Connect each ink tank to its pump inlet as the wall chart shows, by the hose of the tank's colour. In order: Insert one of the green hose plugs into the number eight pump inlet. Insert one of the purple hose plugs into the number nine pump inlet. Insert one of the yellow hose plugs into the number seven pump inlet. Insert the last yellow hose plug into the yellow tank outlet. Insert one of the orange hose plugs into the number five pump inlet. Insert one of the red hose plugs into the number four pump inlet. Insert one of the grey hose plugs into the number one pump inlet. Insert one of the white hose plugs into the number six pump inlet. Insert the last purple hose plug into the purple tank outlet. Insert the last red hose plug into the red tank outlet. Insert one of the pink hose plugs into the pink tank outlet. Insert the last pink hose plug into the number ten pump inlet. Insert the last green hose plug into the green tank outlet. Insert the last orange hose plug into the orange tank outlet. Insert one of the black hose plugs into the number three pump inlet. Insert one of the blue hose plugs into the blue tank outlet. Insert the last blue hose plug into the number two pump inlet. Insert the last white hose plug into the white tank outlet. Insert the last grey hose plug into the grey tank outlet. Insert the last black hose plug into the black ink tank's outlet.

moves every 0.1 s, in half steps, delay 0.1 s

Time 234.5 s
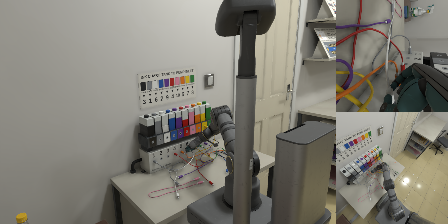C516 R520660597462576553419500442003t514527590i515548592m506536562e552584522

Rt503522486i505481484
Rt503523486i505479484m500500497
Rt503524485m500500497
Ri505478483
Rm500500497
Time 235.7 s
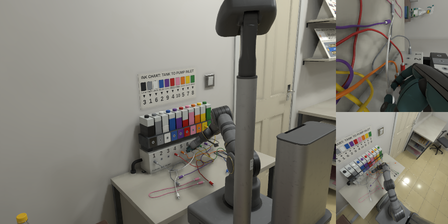C516 R520660597462576553419500442003t515528591i516548592m506537553e552584522

hold
hold
R495498512
R493498514
R492500516
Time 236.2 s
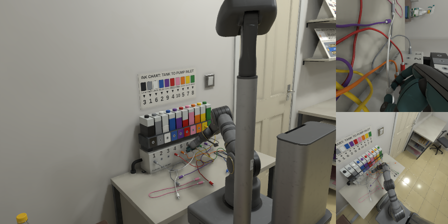C516 R520660597462575553419500442003t515528591i516548592m506537553e552585522

R492500516
R490500519
R492500516
R494498516
hold
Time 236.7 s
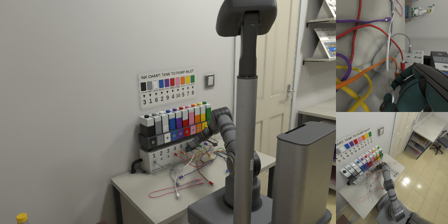C516 R519660599462575553419500442003t516528591i516548592m506537553e552586522

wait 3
R499500504
R505500495
R503500495
R502500500
hold
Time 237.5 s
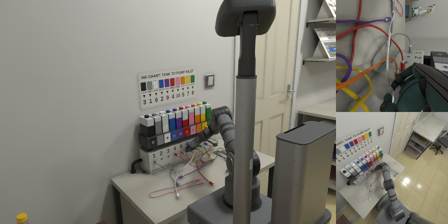C516 R519660598462575554419500442003t516528591i515548592m506537553e552585522

hold
hold
Rt501513493i502487492
Rt501500500i500499500
Rt500499500i499501500
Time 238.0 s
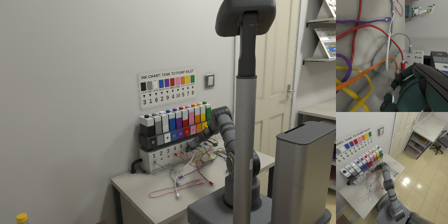C516 R519660599462575554419500442002t516528591i517548593m506537553e552585522

Rt500498500i499502500
Rt500498500i499502500
Rt500497500i500503500
Rt499493500i499508499m500499503
R498498500t499496500i499506499m500499506
Rm500499506
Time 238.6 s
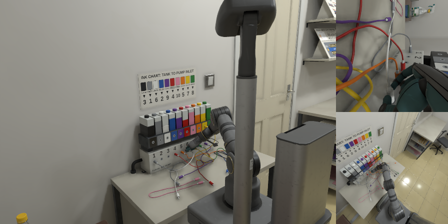C516 R520660598462575554419500442009t515524591i515553593m506537554e552585522

Rm500500505
Rm500500504
hold
R504486493
R514462482
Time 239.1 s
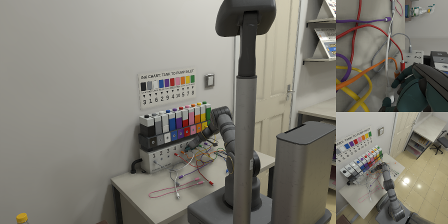C516 R519660599462575554419500442013t515521591i514557592m506536561e552585522

R516442465490508494500
R508434451476524485500
R492444442460542479500
R480460443447554476500
R474476445439560478500
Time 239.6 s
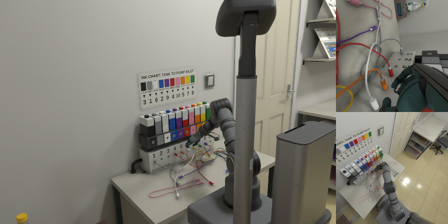C516 R521649590474583548412500452013t515521591i514557592m506536562e549572514

R470484446434562482500i500499500
R471490443433564488500
R471494441433564494500
R475502440433564502500t500501500
R475508440432562509500
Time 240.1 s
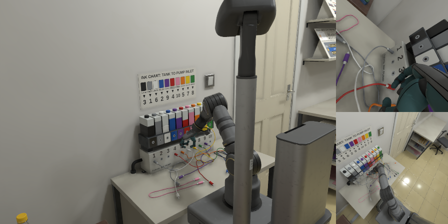C516 R516646576500600507400500499013t515521591i514557592m506536562e542566505

R479520441434562516500
R479530441435562522500
R482542443439562530500
R484552442442562533500
R487566448449558535500
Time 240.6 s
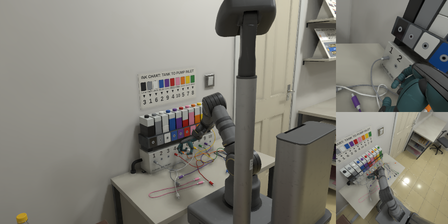C516 R511650563483592465410500543012t515522591i514556592m506536562e541566505

R488578453459550535500e517528537
R493582465470538528500
R497576478482524519500
R497558488492512508500
R499532496
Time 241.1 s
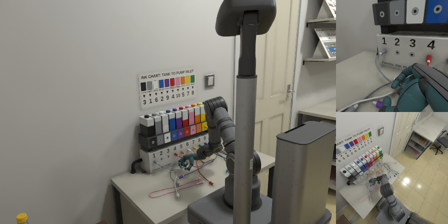C516 R507666551444567451434500575012t515522591i514556592m506536562e544573512

hold
hold
hold
R495508495
R489516490
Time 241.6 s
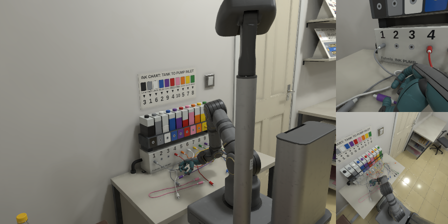C516 R507670551443566451435500576012t515522591i514556592m506536562e544575514

R487522489
R490522492
R493520496500500502500
R495518497
hold
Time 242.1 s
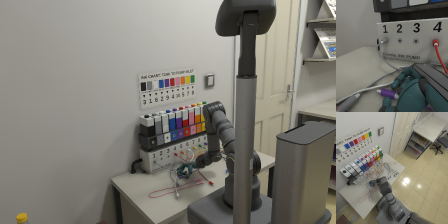C516 R504675549442566451435500576012t515522591i514556592m506536562e543578516

R500506500
Rm499501501
hold
hold
Rt500501500i501498500
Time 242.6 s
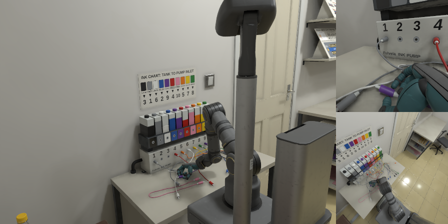C516 R504676549442566452435500576012t515522591i514556592m505537562e543579516

Rt500505500i501495500m500500501
Ri501495500
Ri500495500
Ri500494500
Rt500501500i500496500
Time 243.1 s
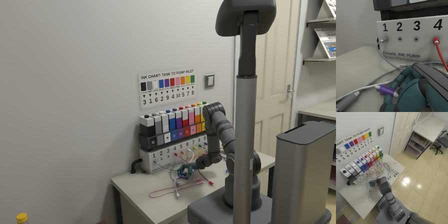C516 R504676549442566452435500576005t515527591i515551592m505536562e543579516

Ri500500499
Rt500503498i501494497m500500499
Rt501509495i502489494m500500498
Rt501513492i503485491m500500497
Ri503486492
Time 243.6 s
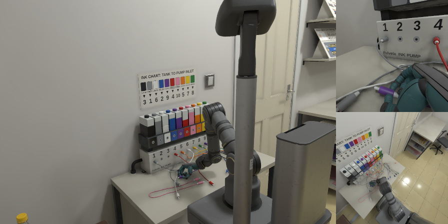C516 R504676549442566452435500576002t515528590i515548591m505536560e542579516

Rm500500497
hold
Rt502513493m500500497
hold
hold
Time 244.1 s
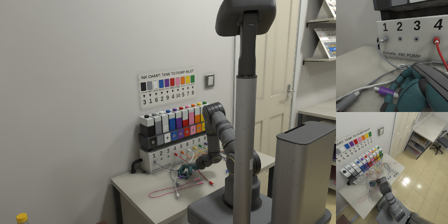C516 R504676549442566452435500576002t515528590i515547591m505536556e542579516

R502474501502504500500t502516491i504484490m500500498
R503448503506512500500t503521487i505480485
R508424506515528500500t503522487m500501498
R511420510523544500500t503522486i505479484
R513428511530554497500m500501499
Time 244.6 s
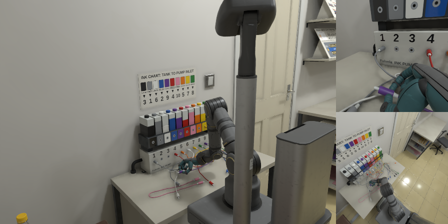C516 R505669549439567458441497581002t515528590i515547592m505537554e544572512

R514442513535556491500
R512456514534552487500
R512464516533548484500
R513468517529546483500
R513470517526544481500
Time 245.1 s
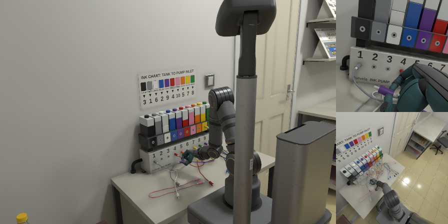C516 R508656554437577507479474594002t515528591i515547592m505538553e546558496

R511470520522544480500
R512470522520544481500
R512470522516542484500
R512470524513542484500
R513470526507542488500
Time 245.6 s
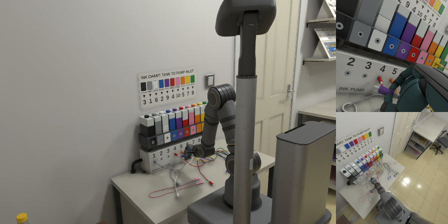C516 R511650559454581536504461592002t515528591i516546592m505538553e544553485

R513468526504544491500
R513468526501544496500
R513470526498544499500
R513470526495542505500
R513472526490542511500
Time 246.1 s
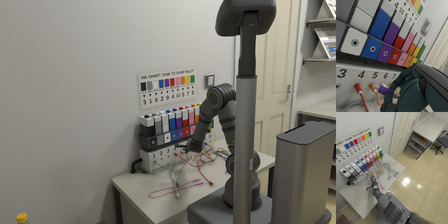C516 R515642565475583551533458585002t515528591i516546592m505538553e543552480

R515472525488540517500
R515472527487538522500
R513474528488536528500
R514474530487536532500
R509476535488532536500
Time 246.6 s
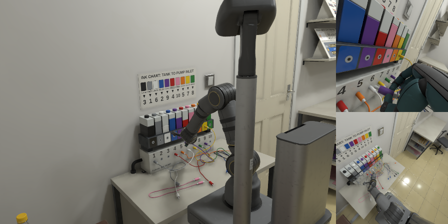C516 R517637571477583550560471575002t515528591i516546592m505538553e544551479

R506476540490528535500
R496482549494524534500
R488488552495520530500
R481496554497512521500
R477500549499506513500
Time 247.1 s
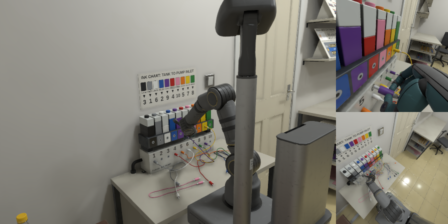C516 R516632581465579550580497560002t515528591i516546592m505538553e543553482

R482502533
hold
hold
hold
R501496506492504494500
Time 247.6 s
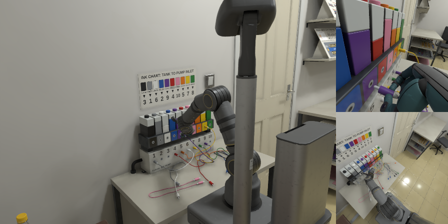C516 R513632586463578551581500559002t515528591i516546592m505538553e540555486

R500494510483506488500
R499494513483506488500
R496498509
R494500510
R494500510
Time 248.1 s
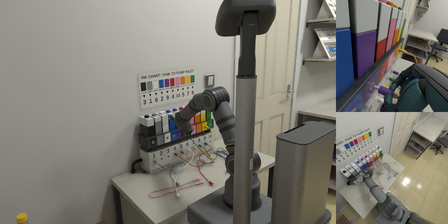C516 R513632588470584545583500556002t515528591i516546592m505538553e539556489

hold
hold
hold
R495500503
R491502506
R486502510
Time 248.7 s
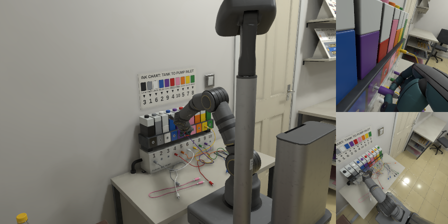C516 R513632589470584545583500556002t515528591i515546592m505538553e539557490

R483502515
R482502517
R480502517
hold
hold
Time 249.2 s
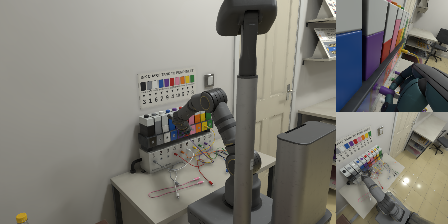C516 R511632591470584545583500555002t513528590i515547592m505538553e537559492

R498500500
R505500495
hold
R502500500
hold
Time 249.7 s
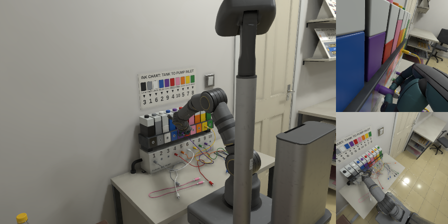C516 R511632591470584545583500556002t515528591i515547592m505538553e538558491

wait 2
Rt501512494i503488493
Rt500501500i500499500
Rt500499500i500501500
Rt500498500i500502500
Rt500498499i500502499
Rt500498499i500502499
Rt500492500i499509499m500499503
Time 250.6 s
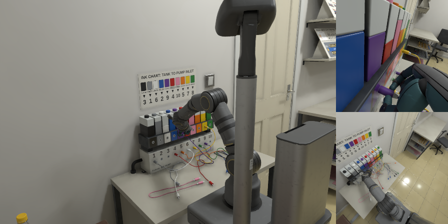C516 R511632591470584545583500556006t515525591i515550592m505538553e538558491

Rt499495500m500499506
Rt499498500i499505500m500499506
Rt500502500m500500505
Rt500502500m500500504
hold
